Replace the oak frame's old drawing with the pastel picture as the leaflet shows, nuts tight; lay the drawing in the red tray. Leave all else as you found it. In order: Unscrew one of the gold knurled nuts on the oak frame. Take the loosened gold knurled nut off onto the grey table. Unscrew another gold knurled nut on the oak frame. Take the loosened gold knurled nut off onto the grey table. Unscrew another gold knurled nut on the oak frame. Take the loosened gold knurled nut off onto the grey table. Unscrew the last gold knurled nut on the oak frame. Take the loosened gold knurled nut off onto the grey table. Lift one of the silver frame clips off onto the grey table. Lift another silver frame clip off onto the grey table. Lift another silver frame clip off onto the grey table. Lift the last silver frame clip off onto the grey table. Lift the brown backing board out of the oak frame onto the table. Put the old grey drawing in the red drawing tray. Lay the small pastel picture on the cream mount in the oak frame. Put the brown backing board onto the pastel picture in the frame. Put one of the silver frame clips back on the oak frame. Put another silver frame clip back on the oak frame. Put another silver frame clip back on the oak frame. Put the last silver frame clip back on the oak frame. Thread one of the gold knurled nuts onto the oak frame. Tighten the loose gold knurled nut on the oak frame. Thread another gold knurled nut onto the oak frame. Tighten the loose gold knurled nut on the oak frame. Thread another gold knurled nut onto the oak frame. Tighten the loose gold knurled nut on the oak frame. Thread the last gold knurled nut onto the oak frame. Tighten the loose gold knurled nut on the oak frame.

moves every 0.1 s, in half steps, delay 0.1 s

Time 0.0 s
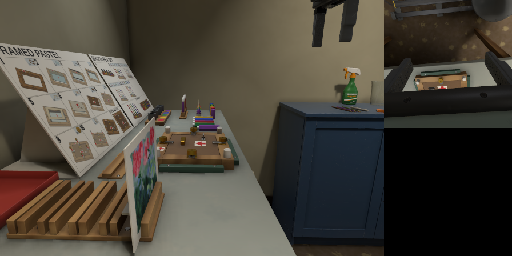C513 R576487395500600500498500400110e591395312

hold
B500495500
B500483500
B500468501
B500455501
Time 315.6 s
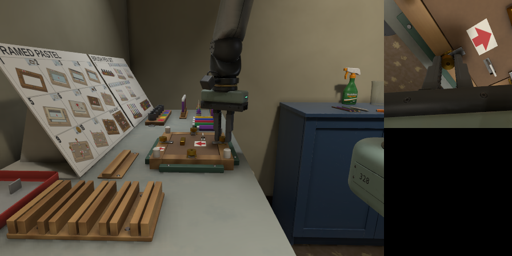C513 R522546409500600500418500557018e540413360

R499500498500614500500
R499500498500614500500
R499500498500614500500
R499500498500614500500
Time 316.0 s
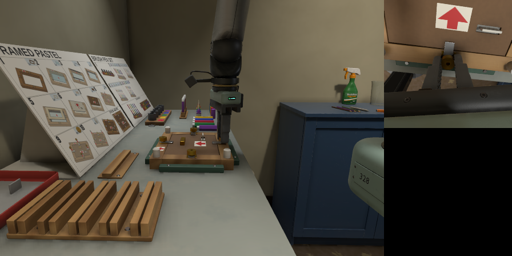C513 R522546409500600500492500600018e533416354

R499500498500614500500
R500500500499610498500
R500500500499588498500
R500500500500560500512
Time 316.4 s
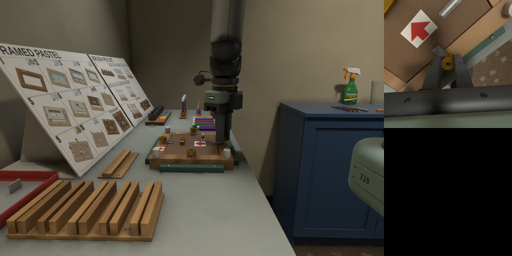C513 R522546409500600500569500572018e525422347

R500500500500532500500
hold
hold
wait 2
R500500500500450500500
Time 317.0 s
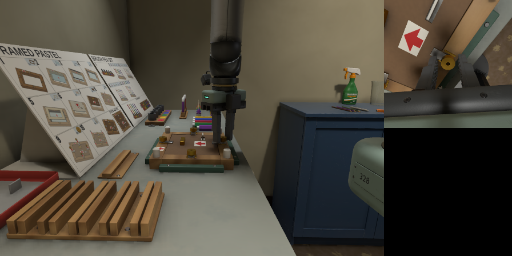C513 R521546409500600500583500556030e522424345

R500500500500402500500
R500500500500386500500
R499500498500386500500
R500500500500386500500
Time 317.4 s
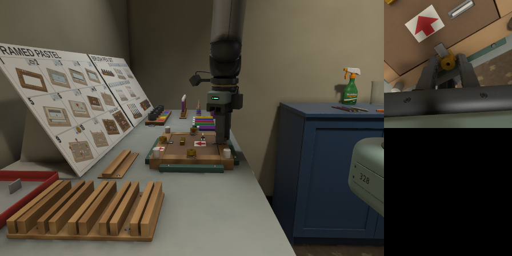C513 R521546409500600500537500593030e527420349

R500500500500384500500
R500498500498384501500
R500498500498386501500
R500500500500386500500
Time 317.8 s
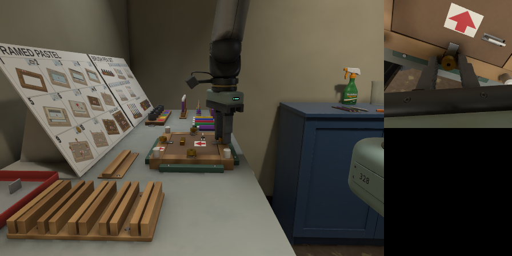C513 R521546409500600500451500587030e535415356

R500500500500386500500
R500500500500386500500
R501500502500386500500
R500500500500386500500
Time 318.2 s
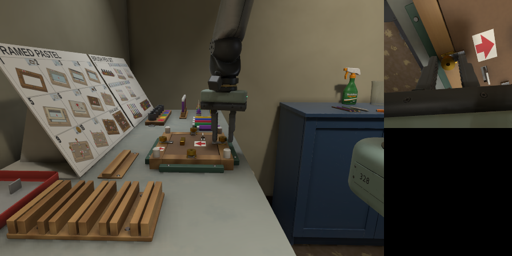C513 R521546409500600500401500517030e542413362

R500500500500386500500
R502500499499384498500
R500500500497386499500
R500500500498386501500
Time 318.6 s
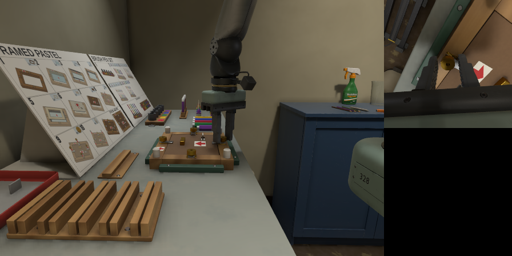C513 R522546409500600500425501434030e549411368

R500500500500386500500
R500500500500386500500
R500500500500386500500
R500500500500386500500
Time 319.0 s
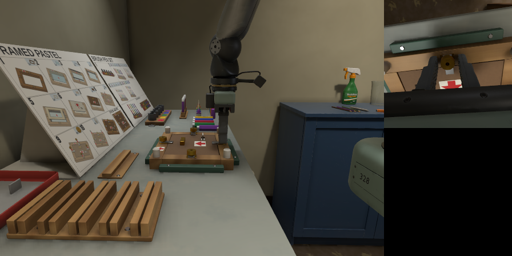C513 R521546409500600500504500400030e555411374

R499500498500384500500
R500500500498386501500
R500500500498386501500
R500500500500386500500
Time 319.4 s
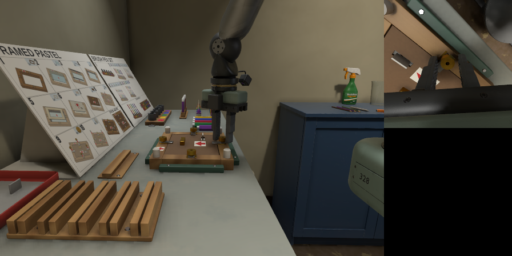C513 R521546408500600500580500440030e562412380

R500500500500386500500
R500500500500384500500
R501500502499390503500
R502500499498414501500
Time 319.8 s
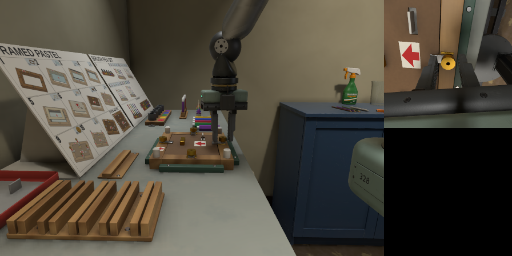C513 R521546409501600500597499525030e568414386

R500500500500442500470e522510520
R497500499500470500500
R500502500500490500500
hold
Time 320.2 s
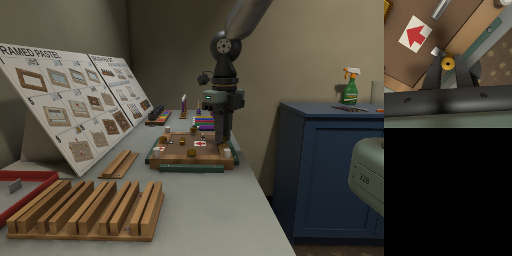C513 R522546409500600500574500567019e573416391

R499502498500510500500
R499502498500550500500
R499502498500594500500
R499502498500614500500
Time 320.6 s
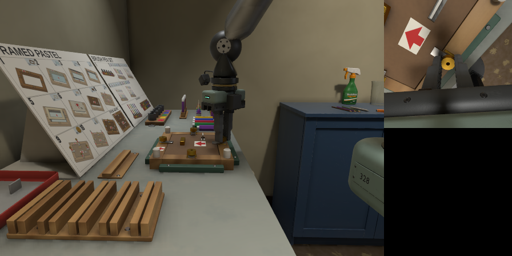C513 R522546409500600500584500555019e572415389

R500502500500616500500
R500502500500616500500
R500502500500616500500
R500502500500616500500
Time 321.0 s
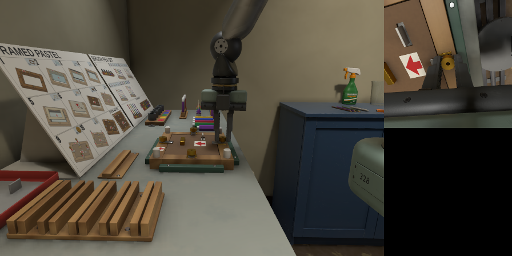C513 R521546409500600500596500471018e565413383

R500502500500616500500
R500502500499616498500
R500502500499616498500
R502502499500616500500
